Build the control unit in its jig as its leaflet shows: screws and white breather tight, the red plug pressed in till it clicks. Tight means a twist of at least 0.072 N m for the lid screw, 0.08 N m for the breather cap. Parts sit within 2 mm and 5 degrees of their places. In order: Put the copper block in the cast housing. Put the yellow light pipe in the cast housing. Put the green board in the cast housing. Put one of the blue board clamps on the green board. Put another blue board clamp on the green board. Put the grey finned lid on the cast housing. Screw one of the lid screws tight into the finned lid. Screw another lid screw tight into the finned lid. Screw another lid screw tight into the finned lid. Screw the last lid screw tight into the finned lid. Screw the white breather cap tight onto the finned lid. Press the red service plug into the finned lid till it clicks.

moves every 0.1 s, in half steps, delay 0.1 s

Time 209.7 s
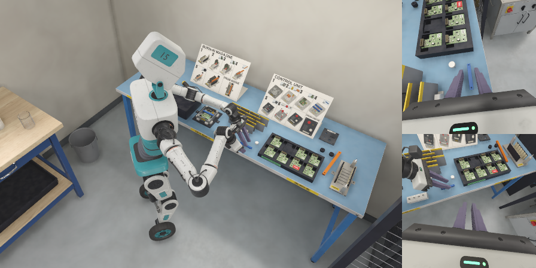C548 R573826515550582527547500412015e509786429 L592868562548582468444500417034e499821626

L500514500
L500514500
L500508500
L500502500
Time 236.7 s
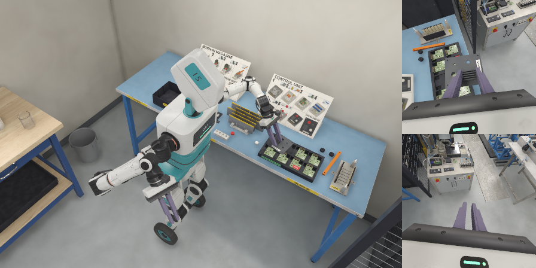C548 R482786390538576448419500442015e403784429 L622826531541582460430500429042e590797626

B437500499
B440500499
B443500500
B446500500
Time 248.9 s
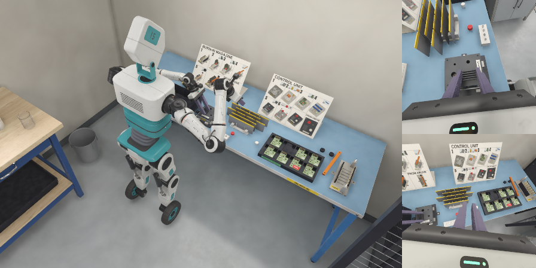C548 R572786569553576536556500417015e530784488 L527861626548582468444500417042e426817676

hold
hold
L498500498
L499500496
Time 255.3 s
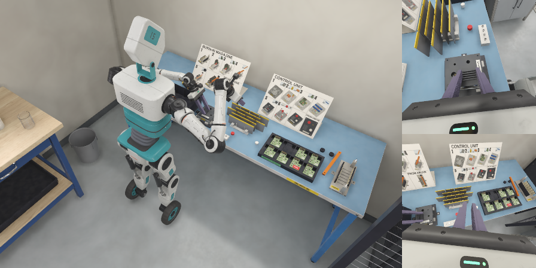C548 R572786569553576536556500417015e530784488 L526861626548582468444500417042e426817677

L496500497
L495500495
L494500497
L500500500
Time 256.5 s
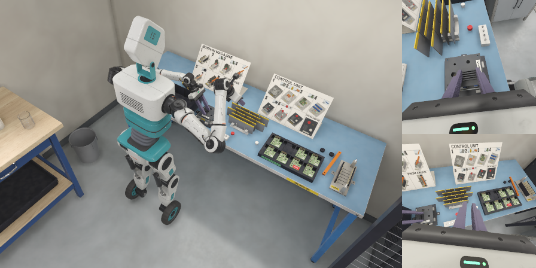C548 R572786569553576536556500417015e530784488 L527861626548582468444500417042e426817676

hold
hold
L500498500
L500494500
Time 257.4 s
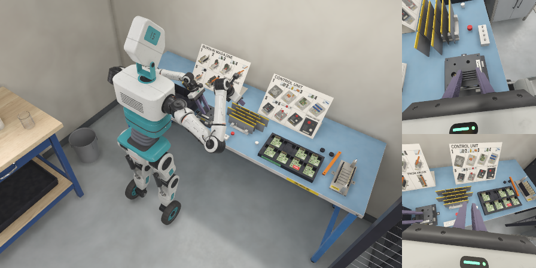C548 R572786569553576536556500417015e530784488 L526860626547582468444500417042e426817677

L489496506
L491498507
L493502503
L498506502
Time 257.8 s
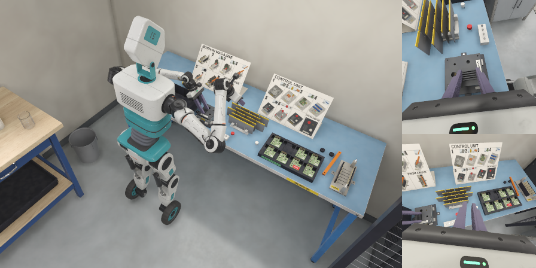C548 R572786569553576537557500417015e530784488 L524859627548582468444500417042e424817678

L500506500
L500506500
hold
hold
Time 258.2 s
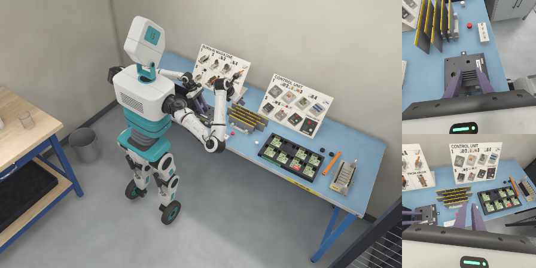C548 R572786569553576536556500417015e530784488 L524861627548582468444500417042e424818678

hold
L500500500
L500502500
L500504500
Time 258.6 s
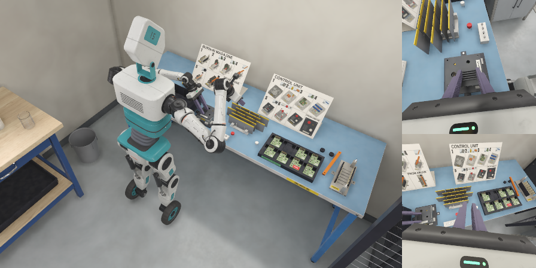C548 R572786569553576536556500417015e530784488 L524861627548582468444500417042e424818678

L500506500500500500514
L500506500502500502506
hold
hold
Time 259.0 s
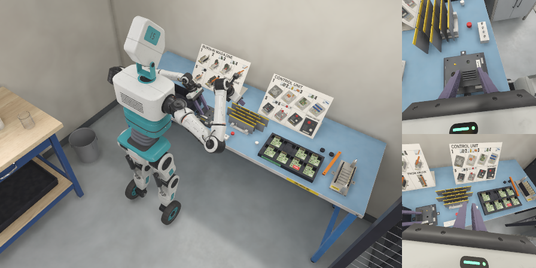C548 R572786569553576536556500417015e529784488 L524862627548582468444500417056e423818678

hold
hold
hold
hold
hold
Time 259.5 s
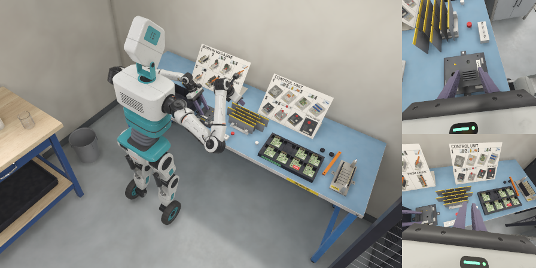C548 R572786569553576536556500417015e529784488 L524862627547582468444500417048e424818678

hold
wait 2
R492530509495478505510 L496482501
R483564517490454512500 L489460506
R476588520483438515500 L464442522
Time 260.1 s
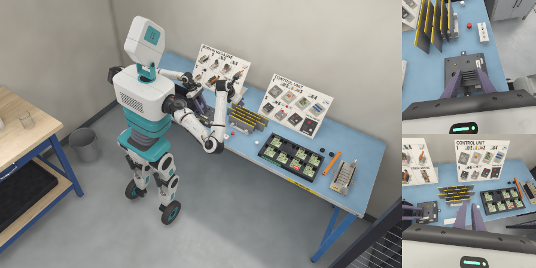C548 R571791570546579540566500425015e528784487 L523859627547582468444500417048e424817678

R470602521477426516500e494508497 L437436536
R468606521473420514500 L419438547
R470608519472418509500 L412444550
R475610516471420505500 L410448549
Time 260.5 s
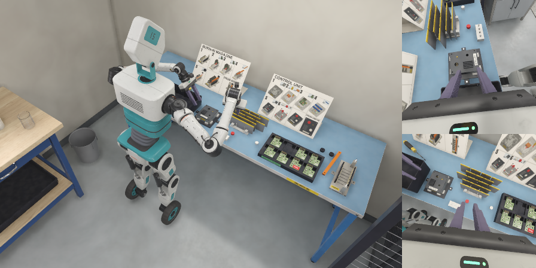C548 R565814575513590541596500472025e526785485 L509845636548582469445501417048e414812686

R478608512471420501500 L410452549500496502500
R480608509470418495500 L410454553498484502500
R483608507471420491500 L409454555498474502500
R486606508474420487500 L409456555500470500500
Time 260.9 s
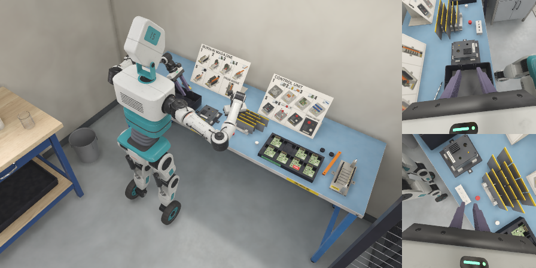C548 R560838578493598521594500534025e536782493 L489834647551582472452500412048e394807693

R493604505476422484500 L409456557500468502500
R495586503483434483500 L409456557500468502500
R500562502488452486500 L409456557500468502500
R500532500495476491500 L407458557500468502500
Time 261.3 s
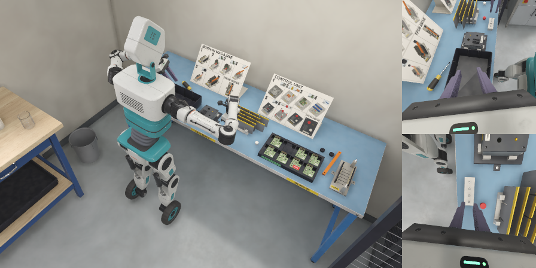C548 R559859579498600502563500577025e545783504 L469824660556582486475501403048e371801694

R500510500498492498500 L411460556500468502500
L425466546500472502500
L446474533498480500500
L470486519498490500500
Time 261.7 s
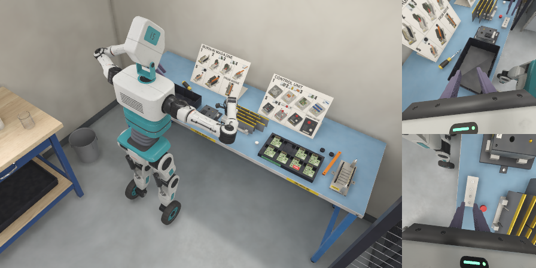C548 R559862579500600500558501582025e547784506 L452816671557582498497500400048e348793688

hold
hold
hold
R498510500
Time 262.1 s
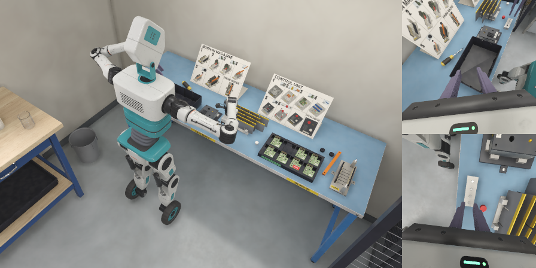C548 R559862579500600500558500582025e547784506 L449815672558582499499500400048e343791685

R498520500500502498500
R498524502
R498524500
R500522500
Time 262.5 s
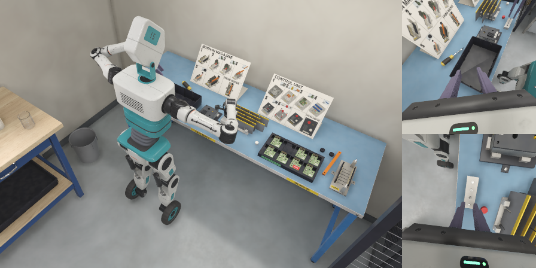C548 R558866579500600500558500581025e547784506 L449815672557582499499500400048e343791685

R500518500
R500510500
R500504500
hold
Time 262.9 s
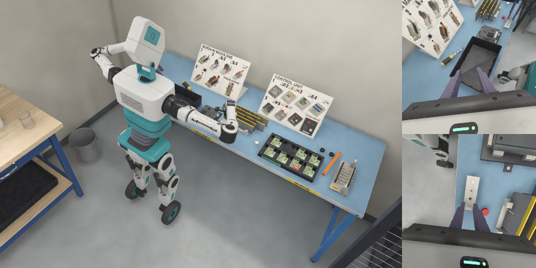C548 R558869579500600500559500581025e548784507 L449815672557582499499500400048e343791685

R500500500500500500475
hold
hold
hold
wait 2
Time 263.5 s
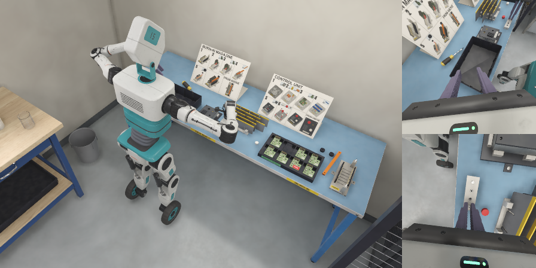C548 R558869579500600500558500581008e548784507 L449815672557582499499500400048e343791685

hold
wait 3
R500482502
R498464510500502500500
R492454537500506500500
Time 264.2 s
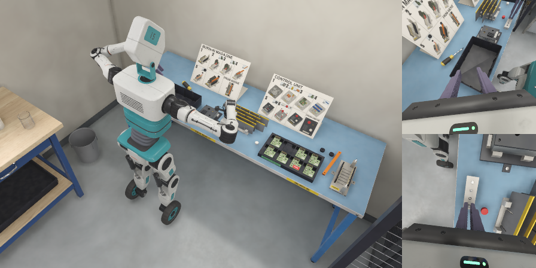C548 R558866579501600500559500581008e547784506 L449815672557582499499500400048e343791685

R485452564500508500500
R482460582500508500500e540506572
R478472592500508500500e540502586 Le498496500
R478482594500510500500
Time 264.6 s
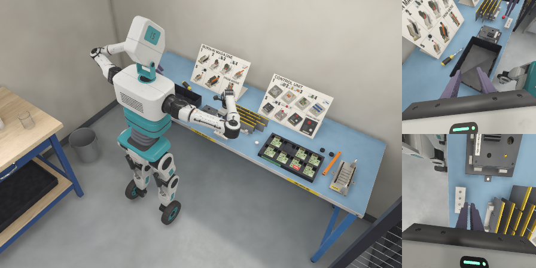C548 R555857594501600500563500577008e553785516 L449815672557582499499500400048e343791685

R477484596502510500500
R477488596502510500500
R479492596502508500500
R479500596502508500500
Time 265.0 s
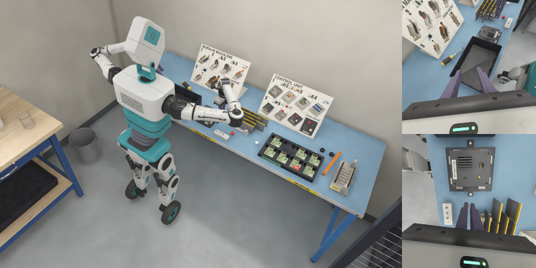C548 R550854615500600500569500572008e560786538 L449815672557582499499500400048e343791685

R478508592502508500500
R482520568502508498500
R491528543502506498500
R497520520
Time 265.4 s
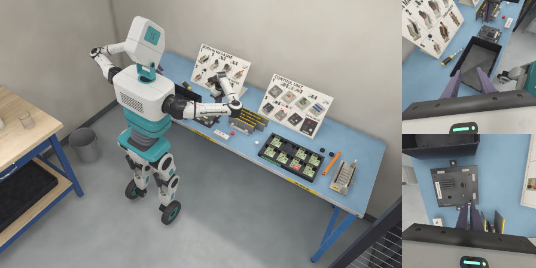C548 R546857632500600500573500568008e560788558 L449815672557582499499500400048e343791685

R499508504
R500500500500500500500
hold
hold
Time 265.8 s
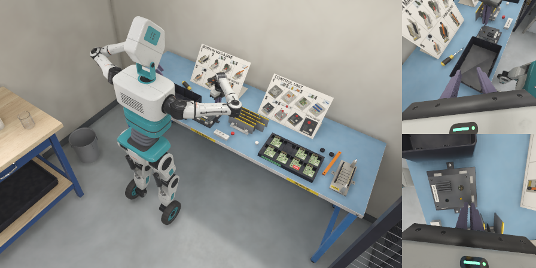C548 R546859634500600500574500567008e560789560 L449815672557582499499500400048e343791685

R500504500
R498506500
R498506500
R498506500
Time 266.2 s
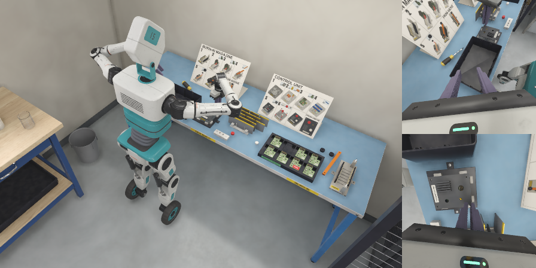C548 R545859634500600500574500568008e560789560 L449815672557582499499500400048e343791685

R500506500
R500506500
R500508500
R500508500
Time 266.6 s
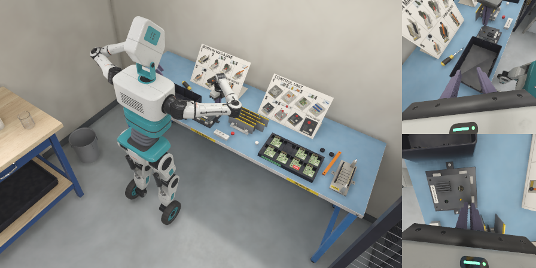C548 R545861634500600500574500568008e560790560 L449815672557582499499500400048e343791685

hold
hold
hold
R500500500500484500500
